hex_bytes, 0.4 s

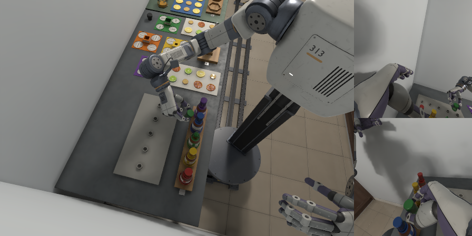R 78 662 354, 76 64 -10, -16 3 -99, 11, tips 15 29 124, 16 66 125, 7 45 63, -10 43 56, -22 41 51. L 296 446 53, -57 52 63, 82 41 40, 96, tips 15 11 123, 21 -104 125, 4 -104 125, -13 -105 122, -28 -103 103. Base. Camera 860, 4 89 45, 100 -5 0

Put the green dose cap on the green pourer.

86D9DE9AA838982787FFF80C8028068008008008008008008008008007FB80D801800800800800800800000800800800800800800800800800800800800800800800800800800
